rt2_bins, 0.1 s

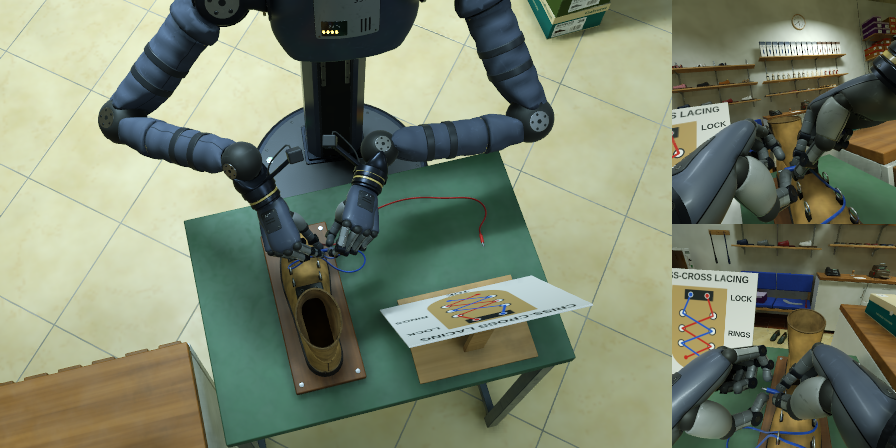R 508 -113 152, 16 57 -80, 99 -8 14, 0, tips 15 39 125, 16 55 126, 6 45 63, -10 43 56, -22 42 51. L 513 -93 148, 51 -59 -62, -79 -3 -62, 5, tips 18 -33 106, 18 -62 108, 7 -44 74, -10 -40 64, -22 -39 56. Base. Camera 1085 -153 1589, -40 5 -92, 14 99 -1

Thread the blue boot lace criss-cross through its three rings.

0 129 126 127 123 124 129 255 128 128 128 128 128 128 128 128 128 128 128 128 128 128 128 126 131 130 127 132 127 242 128 128 128 128 128 128 128 128 128 128 128 129 128 128 128 128 128 128
